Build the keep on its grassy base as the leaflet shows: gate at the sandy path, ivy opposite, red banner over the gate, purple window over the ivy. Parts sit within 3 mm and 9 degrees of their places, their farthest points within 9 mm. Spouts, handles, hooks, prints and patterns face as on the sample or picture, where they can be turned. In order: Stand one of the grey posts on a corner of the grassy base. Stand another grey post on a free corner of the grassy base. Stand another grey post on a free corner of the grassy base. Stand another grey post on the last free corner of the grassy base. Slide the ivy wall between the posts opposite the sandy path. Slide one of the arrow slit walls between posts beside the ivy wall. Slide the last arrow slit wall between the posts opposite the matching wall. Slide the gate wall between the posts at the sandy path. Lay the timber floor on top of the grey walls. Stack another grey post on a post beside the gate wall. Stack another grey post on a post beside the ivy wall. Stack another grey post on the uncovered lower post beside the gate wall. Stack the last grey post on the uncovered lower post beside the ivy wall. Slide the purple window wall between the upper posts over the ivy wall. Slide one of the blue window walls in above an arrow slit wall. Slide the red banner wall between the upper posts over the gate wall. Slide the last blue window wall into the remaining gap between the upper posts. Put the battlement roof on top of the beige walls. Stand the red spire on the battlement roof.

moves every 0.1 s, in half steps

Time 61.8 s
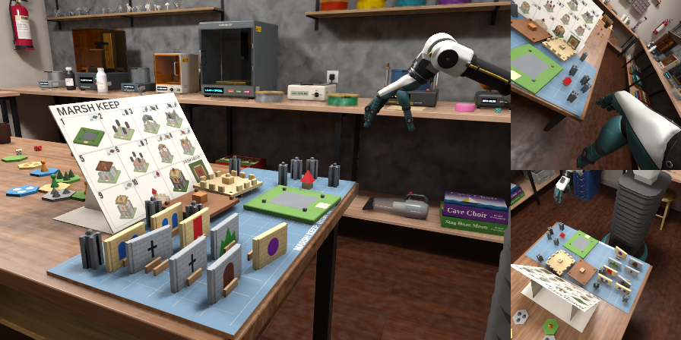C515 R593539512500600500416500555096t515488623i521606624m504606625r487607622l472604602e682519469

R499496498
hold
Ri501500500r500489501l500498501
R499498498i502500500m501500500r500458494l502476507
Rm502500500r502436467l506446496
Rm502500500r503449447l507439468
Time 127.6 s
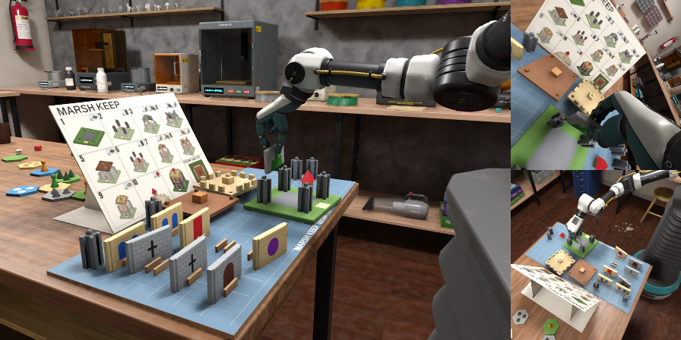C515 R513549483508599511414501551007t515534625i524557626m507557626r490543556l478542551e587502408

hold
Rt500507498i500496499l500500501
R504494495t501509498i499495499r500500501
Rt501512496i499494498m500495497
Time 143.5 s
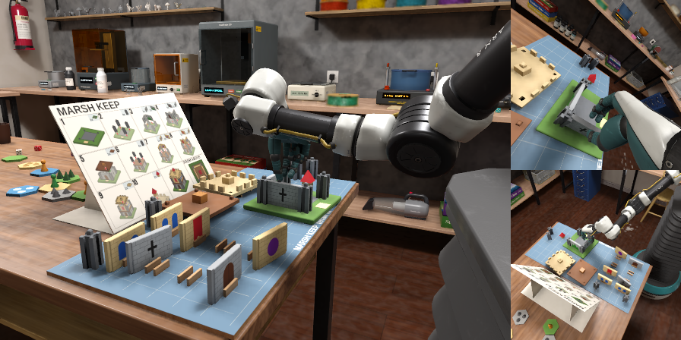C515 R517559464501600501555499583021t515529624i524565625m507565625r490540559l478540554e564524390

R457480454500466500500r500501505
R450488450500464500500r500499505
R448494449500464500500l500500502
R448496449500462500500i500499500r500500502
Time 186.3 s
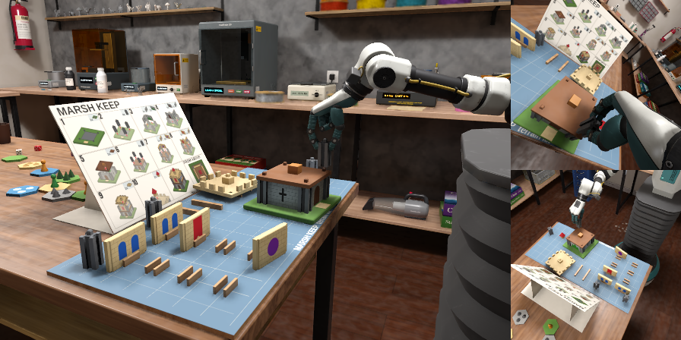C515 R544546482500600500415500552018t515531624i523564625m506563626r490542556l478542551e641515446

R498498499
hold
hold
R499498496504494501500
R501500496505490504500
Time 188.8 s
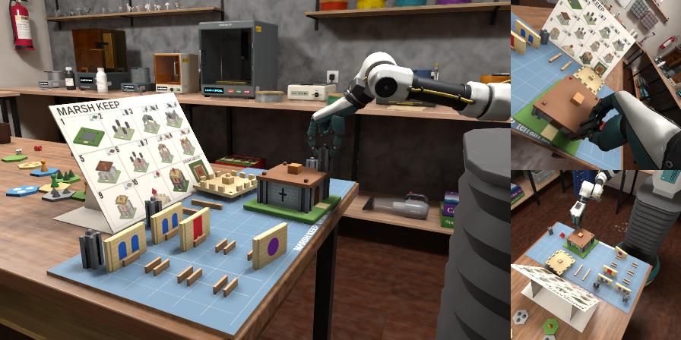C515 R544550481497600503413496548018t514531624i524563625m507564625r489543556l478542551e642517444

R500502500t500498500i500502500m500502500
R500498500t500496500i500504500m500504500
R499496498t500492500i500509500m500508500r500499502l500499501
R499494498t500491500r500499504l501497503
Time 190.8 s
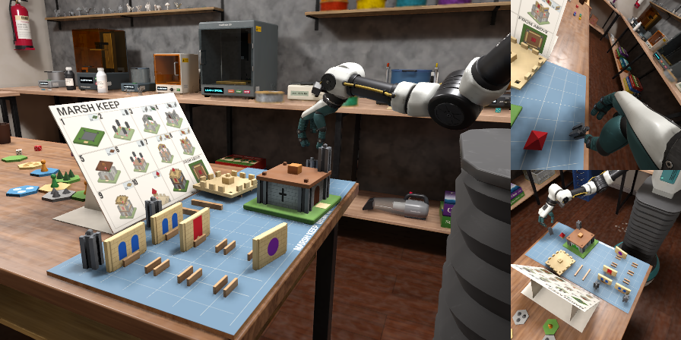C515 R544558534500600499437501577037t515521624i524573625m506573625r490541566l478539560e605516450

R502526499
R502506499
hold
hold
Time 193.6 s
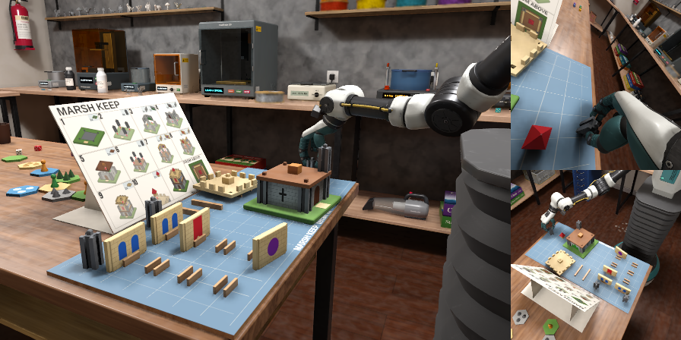C515 R545571534500600500438500579024t515526624i524566625m506564625r490541566l478539560e603519447

Rt500504500i500496500m500495500
Rt500499500i500496500m501500500
Ri500495500m500501500
Rt500505499i500499500m500497499
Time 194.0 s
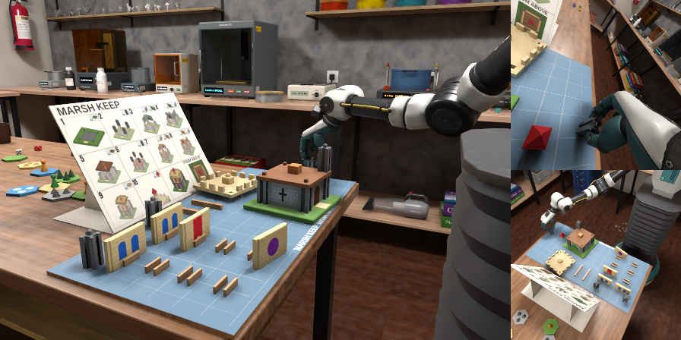C515 R545571534500600500438500579023t515525624i524562626m506564626r490541566l478539560e603519447

Rt501515497i499497499m500493498r500500498l501500498
Rt502522494i499494497m500490496r500500497
R501486496t501516496i499494498m500492497l501501497
R501468496i499493498m499491497r500500497l501501497
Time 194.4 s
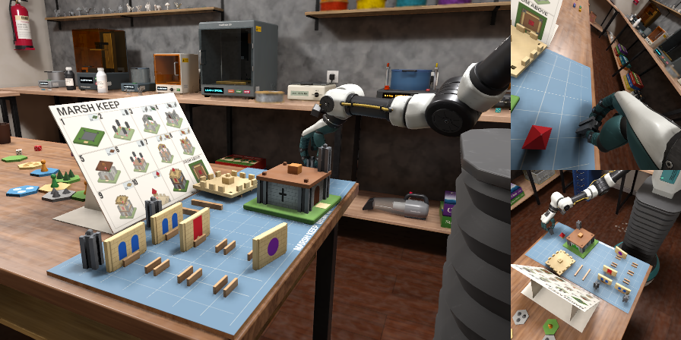C515 R545570534500600500438500579019t516529624i524563625m507562626r490541563l479539557e604519447

R496450486501498498500r500500497
R482438468500492500500l500500498
R469438449500486500500r500500497l500500498
R461446434500482500500t501516496i499493498m500491496l500500498
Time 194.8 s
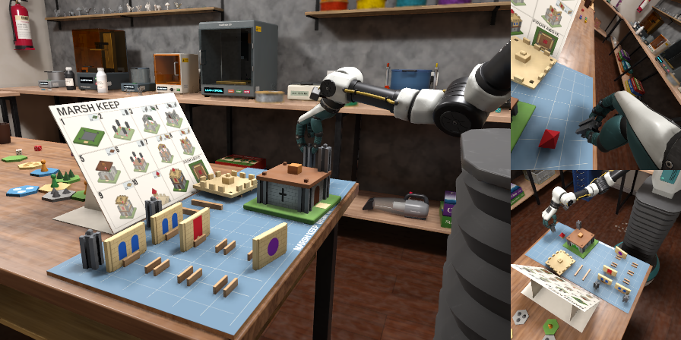C515 R540558527500600501433500574019t515528624i523562625m506562626r490540560l479540554e608519448

R457454427500480500500t501518494i499492497m500490495r500501497l500501498
R454456422498480499500t502520494i499491497m499489495r500501497l500501498
R452456421498480499500t502521493m499488495l500501498
R454458424500480500500r500501498
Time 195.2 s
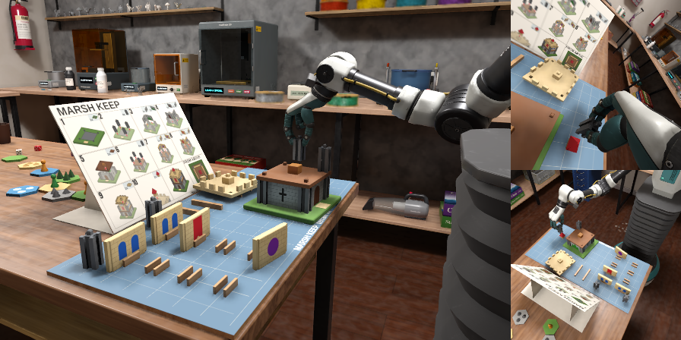C515 R530549510501600501422500563018t516529624i524562625m506561625r490541557l478541552e607522445

R454460424499480502500l500501499
R457466427499482502500t501519494m499490495r500501499
R466482440500486500500t501517495i499493498m499490496r500501499
R478502462498490499500t501515496i499494498m500491496
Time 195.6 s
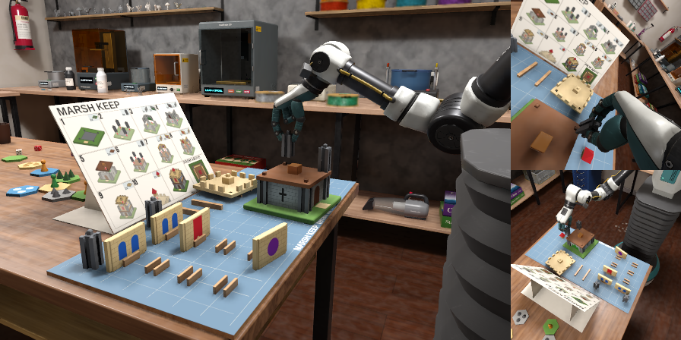C515 R522544497500600501415500553018t516529624i524562625m506562625r490543556l478542551e602526440

R489512480498494499500m500492497
hold
hold
R501496498
hold
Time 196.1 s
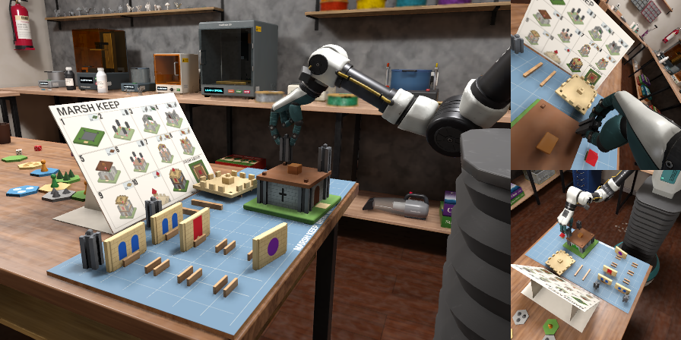C515 R521546495500600500414500552018t516528624i524562625m506562626r490543556l478542551e601527438

hold
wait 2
R500496500502498501500
R499496502504496499500
hold
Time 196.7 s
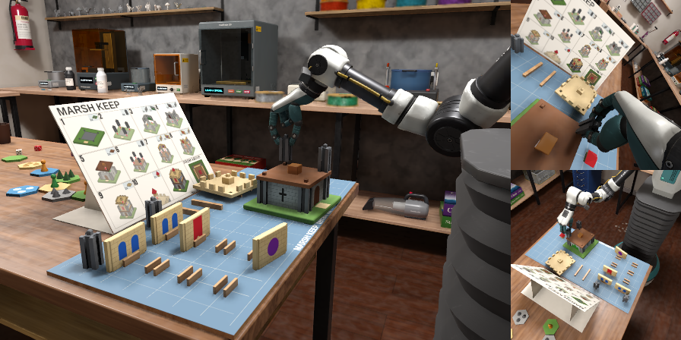C515 R521546496500600501414500551018t516528624i524562625m506562626r490543556l478542551e600527438

R499498498
R499500498
R501500498
R501502496
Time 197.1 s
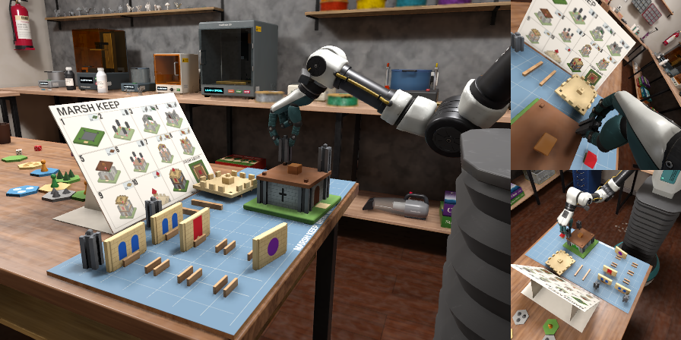C515 R520547496501600502414500550018t516528624i524562625m506562626r490543556l478542551e600527438

R501506496
R501510496
R503514497
R503514497t501516495m499491496
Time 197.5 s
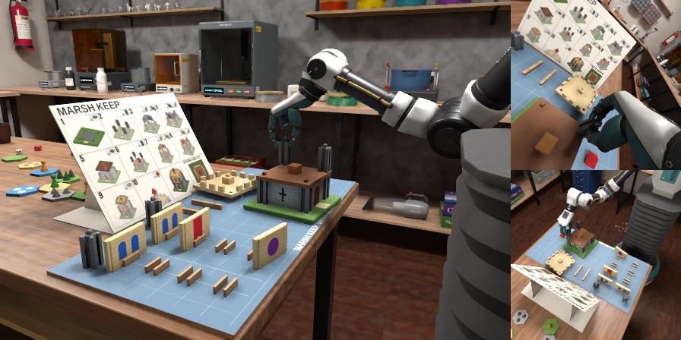C515 R520548496500600502414499550018t516528624i524562625m506562625r490543556l478542551e600528437

Rt501518494i499493498m499490495
Rt501520494i499492498m499489496
Rt502521493m500489495
R501510496t502525492i498490497m500487495
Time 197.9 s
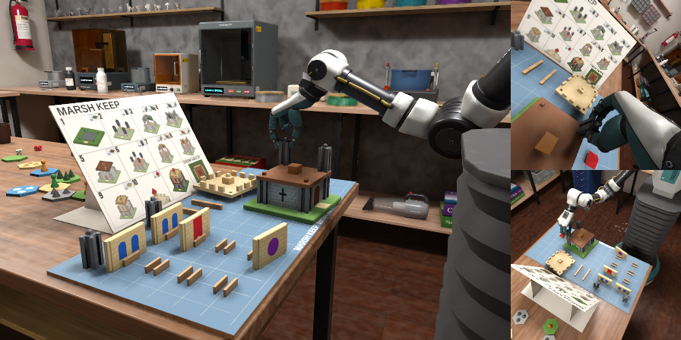C515 R520549496500600502414499550018t515529624i524562625m506561625r490543556l478542551e601528437

R503518497t503529489i498487496m500485493
R504528495t503530489m499484493
R504532495i498487495
R504532495t503530488i498487495m498485493
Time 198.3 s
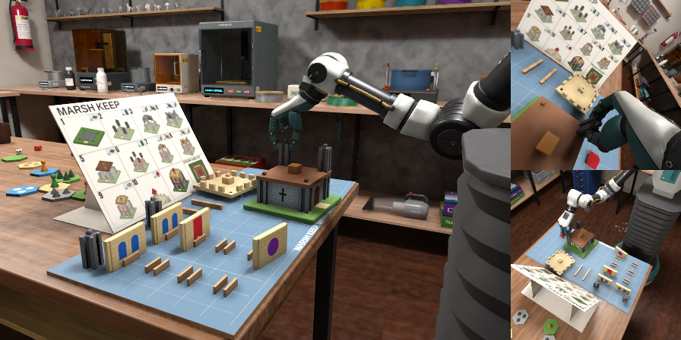C515 R521550496499600503414498550017t515529624i523561625m507561625r490543556l478542551e601529437

R504530495
R504530495
R504532495
hold
hold
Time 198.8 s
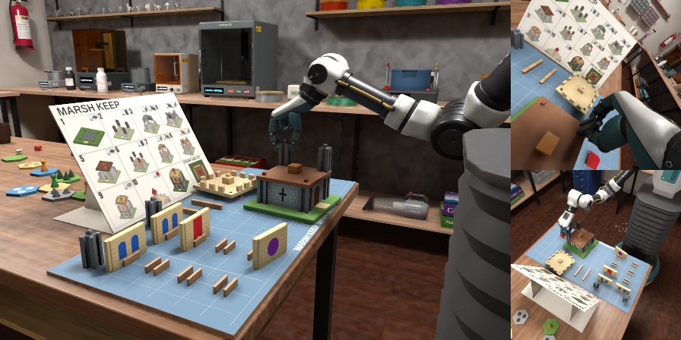C515 R521550496499600503414497550016t515530623i523562625m506562625r490543556l478542551e601529437

R503522497t503525491i498488496m500487495r500500501l500500501
R501512496t501512497i499497499m500496498r500498503
R501504498t500497500i500507500m500507500r500498506l501499504
R501498498t500491501i501510501m500511501r500498509l501498505
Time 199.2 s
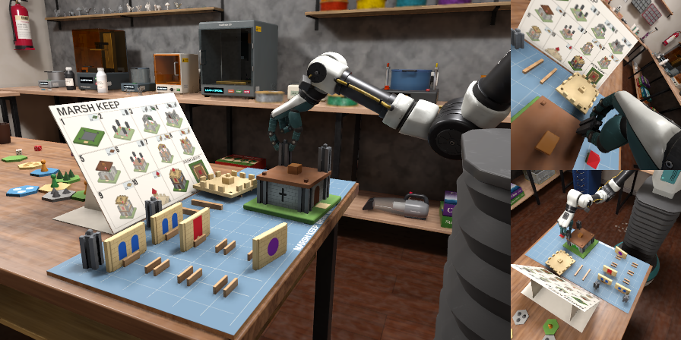C515 R521550496500600502414499550021t516529624i523565625m506565625r490541560l478541553e601528437

R501496498t500490501i501511501m500511501
R499492498t499490501i500506500m500506500
R499482496t500496500i500502500l500500502
R501472496t499500500
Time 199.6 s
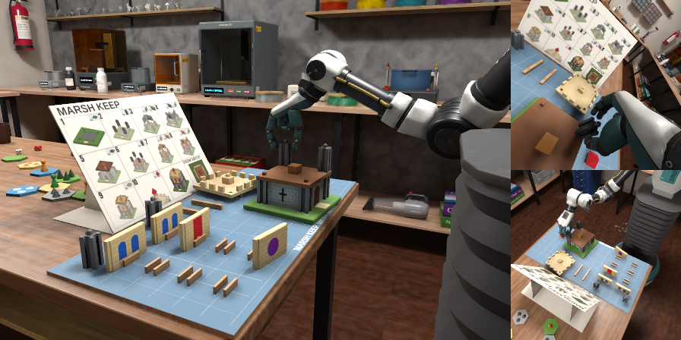C515 R520548496501600502414500550039t515519624i524574625m506573625r490540566l478540557e600528437

R501456496t500502500i500499500m500499500l500500502
R494446492500502500500
R468454476500506500500
R443476460500508500500l500499501
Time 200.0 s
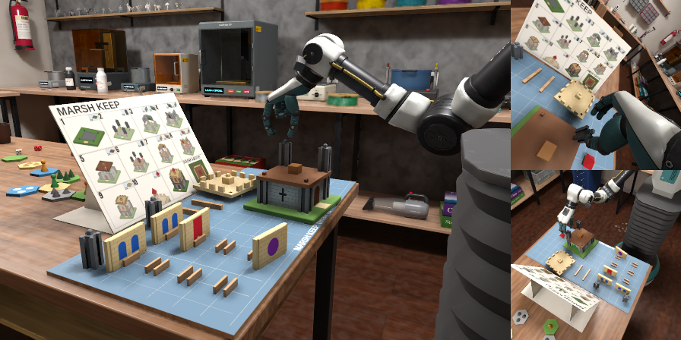C515 R516540493500600502415499553037t515521624i524573625m506573625r490540566l478540559e595526437

R443498460500506500500
R464514473500504500500
R485512487
R497502495500502500500
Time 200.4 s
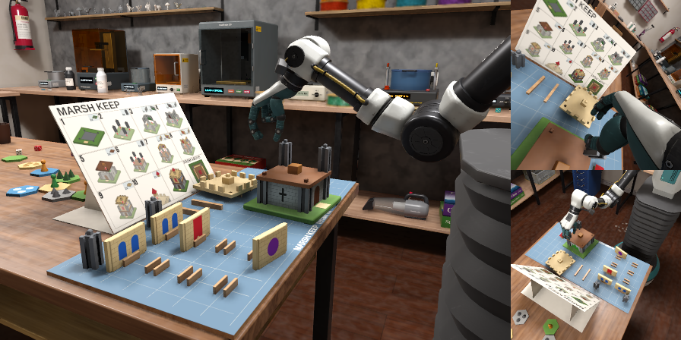C515 R509542488500600501417500555037t515521624i524573625m506573625r490540566l478539559e585528430

hold
Rl501500500
B500501500
B504508500
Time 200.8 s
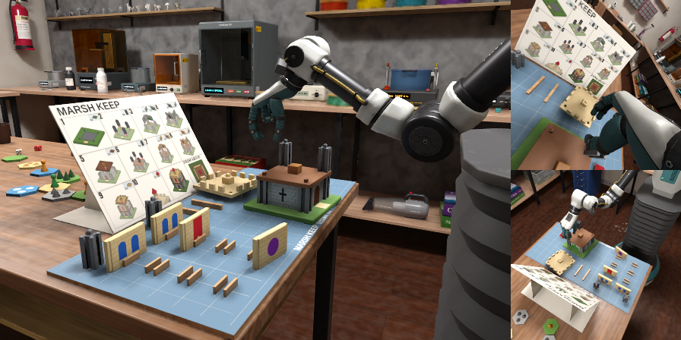C515 R509542488500600501417500556037t515521624i524573625m506573625r490540566l479539559e585528430

B511521501
B518534502
B522543502
B524546502
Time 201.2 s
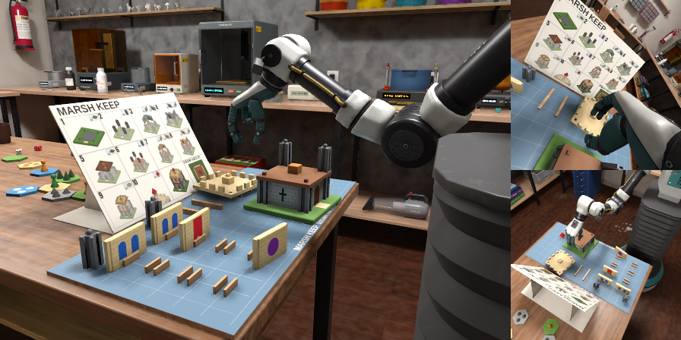C515 R494541477500600501417500555037t515521624i524573625m506573625r490540566l479539559e572528421

B523544502
B518535502
B512523501
hold
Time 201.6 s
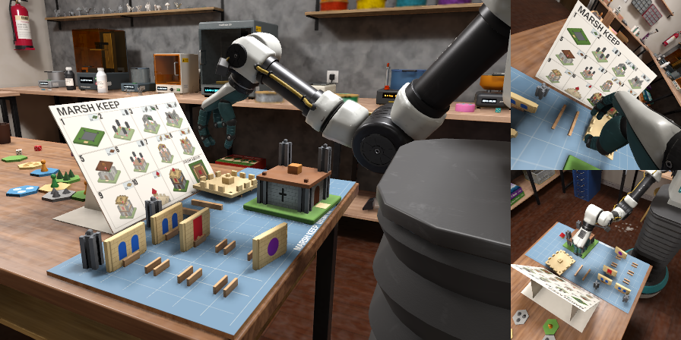C515 R480542467501600502416500555037t515521624i524573625m506573625r490540566l479539559e558528411

hold
hold
hold
hold
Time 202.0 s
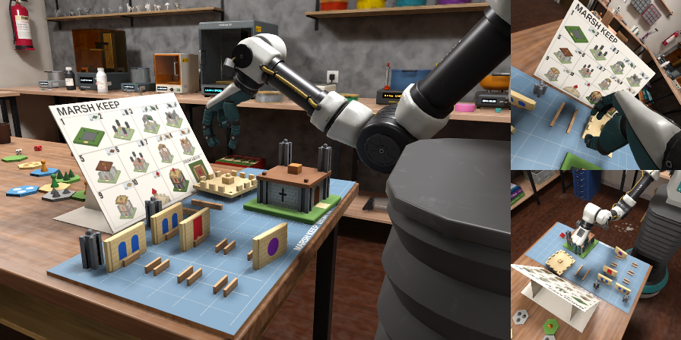C515 R482542469500600501416500555037t515521624i524573625m506573625r490540566l479539559e558528411

hold
hold
hold
hold
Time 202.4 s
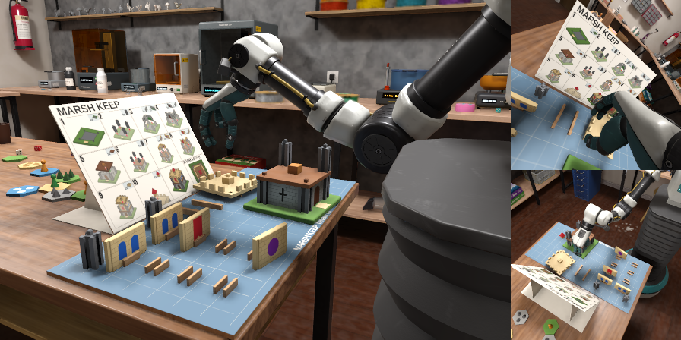C515 R481542468501600501416500555037t515521624i524573625m506573625r490540566l479539559e558528411

hold
R482504484500502500500
R459514469500506500500
R436524454500508500500
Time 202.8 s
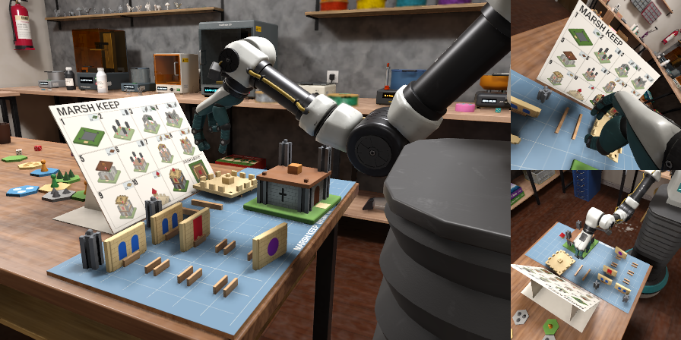C515 R476544464501600501418500557037t515521624i524573625m506573625r490540566l479539559e554529407

R424530446500510500500
R415536441500512500500
R415534441499512502500
R419536443499512502500
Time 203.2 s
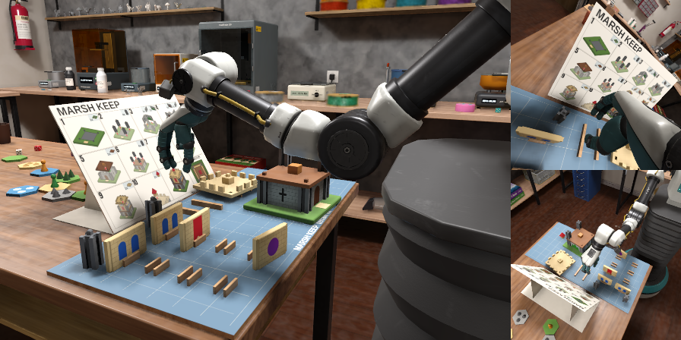C515 R457553452500600500423500564037t515521624i524573625m506573625r490540566l479539559e539527393

R426540447500512500500
R447540459502508501500
R469536476501504502500
R489522488
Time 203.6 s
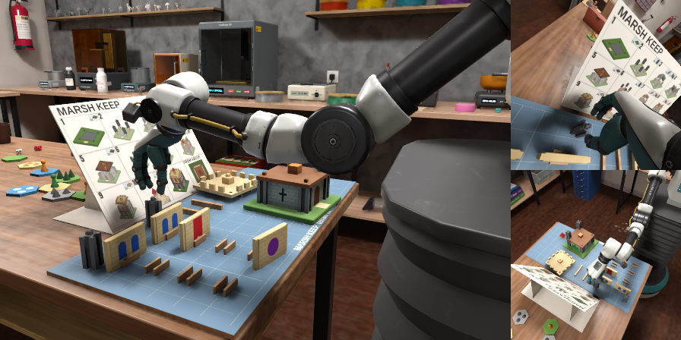C515 R447562445500600500427500568037t515521624i524573625m506573625r490540566l479539559e532523386

R499504498500502500500
hold
hold
R501496496
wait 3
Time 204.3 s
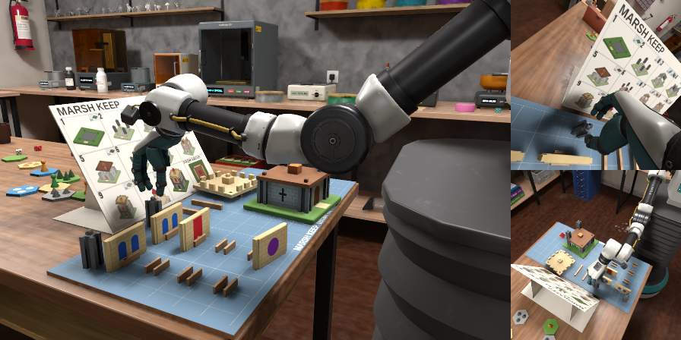C515 R447562445500600500427500568037t515521624i524573625m506573625r490540566l479539559e531523386

R501508498
R499520498502498501500
R501530498
R501532498
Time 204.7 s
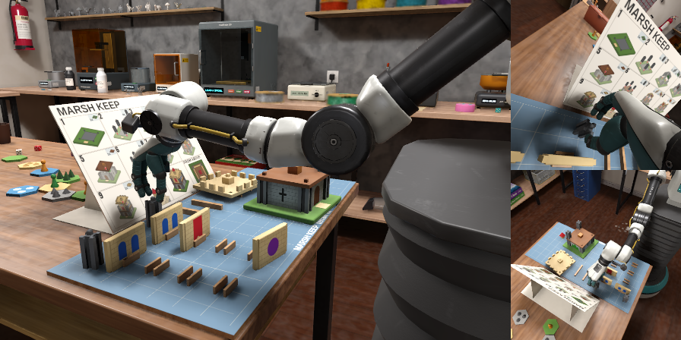C515 R446566445500600500426500568037t515521624i524573625m506573625r490540566l479539559e532523386

R501528496
R501516496
R501506498
hold
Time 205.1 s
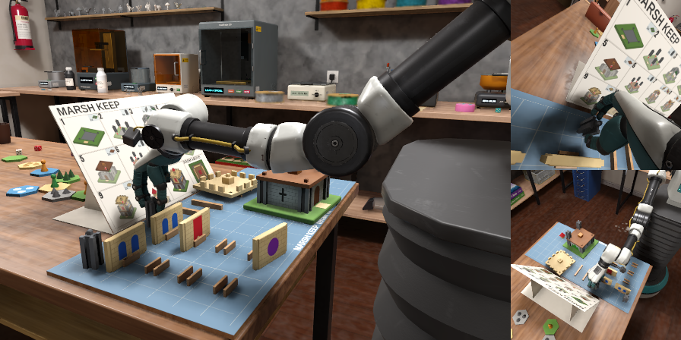C515 R446571445500600500426500568037t515521624i524573625m506573625r490540566l479539559e532524386

hold
hold
Rt500505500i500495500m500495500
hold
Rt500505500i500495500m500495500
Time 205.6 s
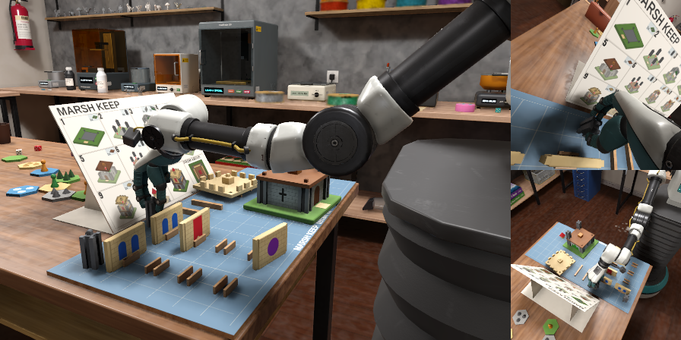C515 R446571445500600500426500568028t515525624i524568625m506568625r490540566l479539559e532524386

Rt500505500i500495500m500495500
Rt500504500i500495500m500495500
Rt500505500i500495500m500495500
Rt500501500i500499500m500499500
Rt501509498i499497499m500497499r500500499l500500499
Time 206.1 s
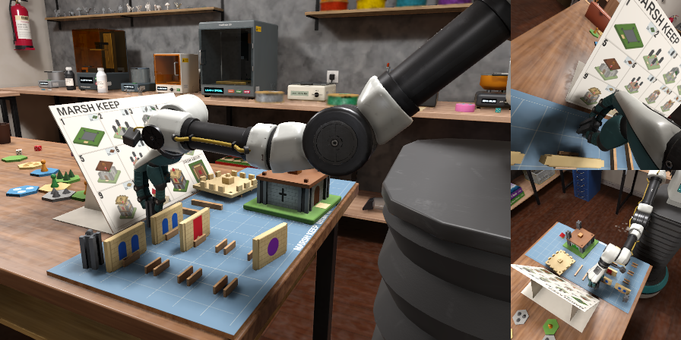C515 R446571445500600500426500568021t515528625i524564626m506564626r490540566l479539559e532524386

Rt502517495i499493498m500494497r500500497l500500497
Rt502522492i498490496m499491495
R503484497m499491496r500500497l501500497
R503460497t501521493i498488496m499489496r500500497l501501498
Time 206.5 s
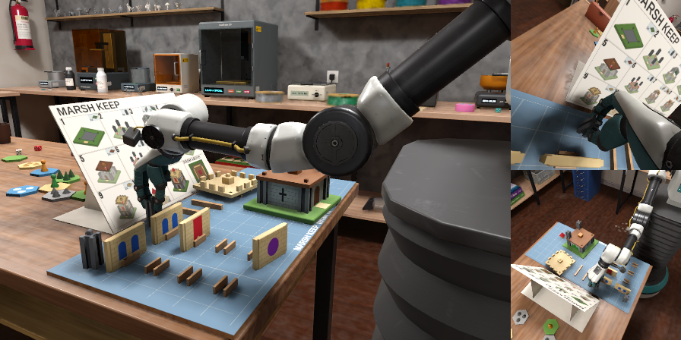C515 R447570445500600500427500568018t515531624i523564625m506564625r490540563l479539556e532524386

R505442497499492502500i499488497l501501498
R509432498500478500500r500500497l500500498
R524434503500466500500l500500498
R538440505500462500500r500501497l500500498
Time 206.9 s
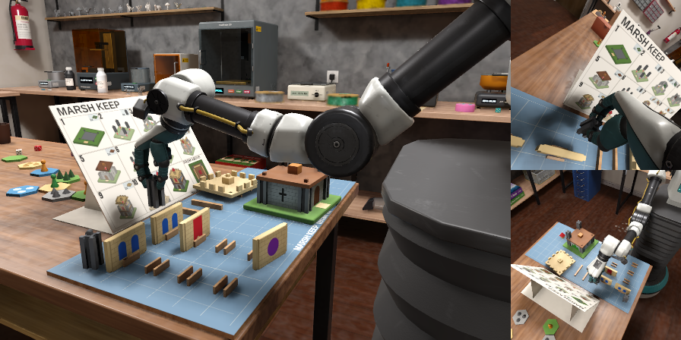C515 R449557445499600501418499557018t515530624i524563625m506563625r491540559l479540554e534525388

R553454505500462500500
R560464507500462500500t502521493l500501498
R567474507498460499500r499501498
R569482508498460499500
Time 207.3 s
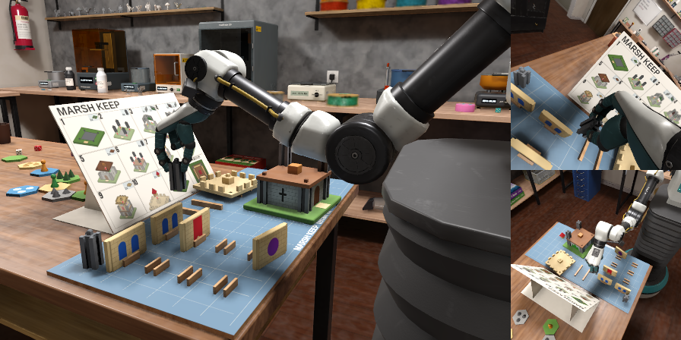C515 R461550447499600501405499530018t515530624i524563625m506563625r490541557l479541552e544529396

R569486508500462500500
R571488508500462500500r500502499l500501500
R571490508499462498500
R570490510499462498500
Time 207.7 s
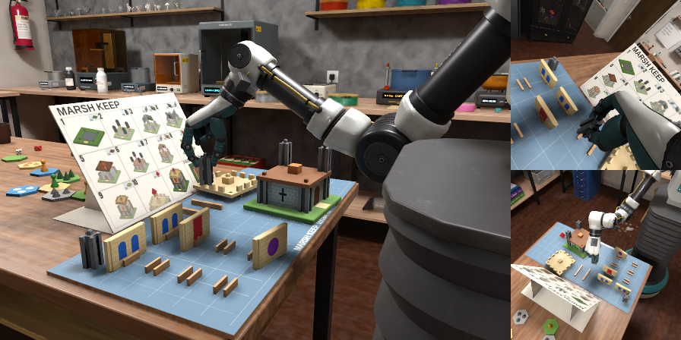C515 R476548450500600501400500502018t515530624i524563625m506563625r490543556l478542551e559531407

R570488510498462499500
R571488508500462500500
R571488508500462500500
R571488508498460499500
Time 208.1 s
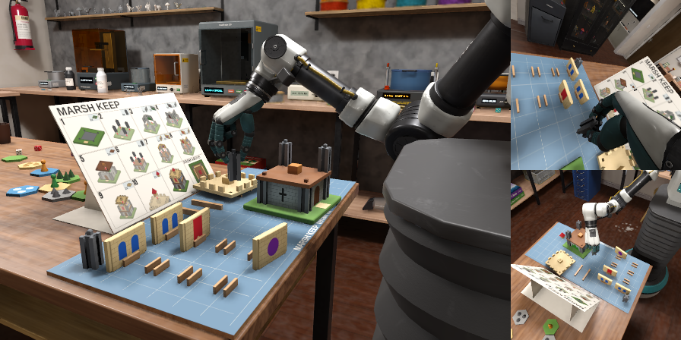C515 R491546452499600501404500473018t515530624i524563625m506563625r490543556l478542551e576527420

R572488511498462499500
R570490510498462499500
R570488510498462499500
R570488510500462500500
